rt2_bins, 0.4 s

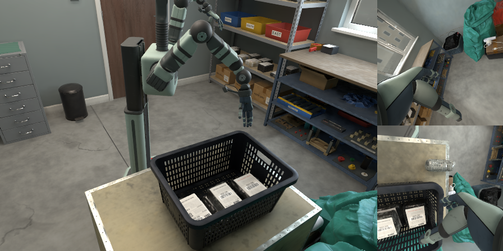R 482 -306 313, -8 -81 -59, 45 50 -74, 81, tips 13 -8 104, 18 87 105, 3 88 105, -10 89 102. L 324 432 559, 0 0 -100, -100 0 0, 81, tips 13 10 103, 18 -89 104, 3 -89 105, -11 -90 102. Base. Camera 284 -1326 927, -5 84 -55, 100 8 4

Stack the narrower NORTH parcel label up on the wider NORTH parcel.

0 126 199 127 145 82 33 0 128 128 128 128 128 128 128 128 128 128 128 128 128 128 128 128 128 128 0 128 128 128 128 128 128 128 128 128 128 128 128 128 128 128
